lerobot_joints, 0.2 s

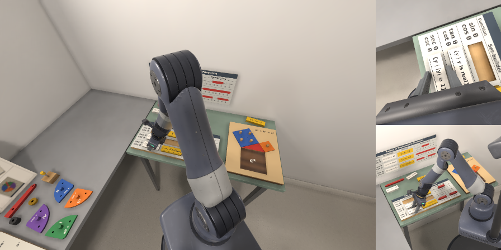R joints -5 43 106 58 22 82, 495 110 36, 28 34 -90, 77 -64 -1, 41. Torso joints 497. Base. Camera 11 121 719, 59 -28 -76, -42 -91 0
{"j1.pos": -5.1, "j2.pos": 42.9, "j3.pos": 106.0, "j4.pos": 58.1, "j5.pos": 22.0, "j6.pos": 81.9, "grip.pos": 37, "t1.pos": 497.2, "forward.pos": 0.0, "left.pos": 0.0, "turn_left.pos": 0.0}

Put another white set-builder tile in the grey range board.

{"j1.pos": -4.9, "j2.pos": 39.2, "j3.pos": 105.7, "j4.pos": 50.4, "j5.pos": 24.5, "j6.pos": 90.0, "grip.pos": 37, "t1.pos": 497.3, "forward.pos": -0.1, "left.pos": -0.1, "turn_left.pos": 0.0}
